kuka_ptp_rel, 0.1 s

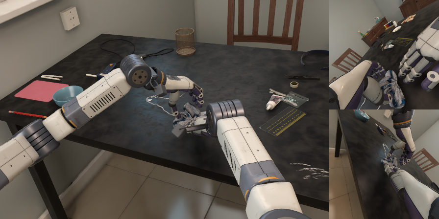R joints 84 0 -84 57 84 -51 -4, 646 164 759, 4 6 -100, 50 86 7, 28, tips 55 104 75, 26 141 100, 4 153 102, -18 145 97, -39 121 87. L joints 60 42 -39 79 57 -65 5, 721 299 798, 18 -5 -98, -94 27 -19, 58, tips 15 -10 124, 21 -83 125, 4 -83 125, -13 -84 122, -28 -86 109. Torso joints 471. Base. Camera 148 -318 1371, 51 65 -56, 74 -67 -11

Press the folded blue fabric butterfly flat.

R: PTP_REL {A1 -0.02, A2 0.05, A3 0.01, A4 0.04, A5 0.01, A6 0.02, A7 -0.02}
R: GRIP(28.8)
L: PTP_REL {A1 0.03, A2 -0.05, A3 0.00, A4 -0.02, A5 -0.05, A6 -0.04, A7 0.01}
L: GRIP(58.8)
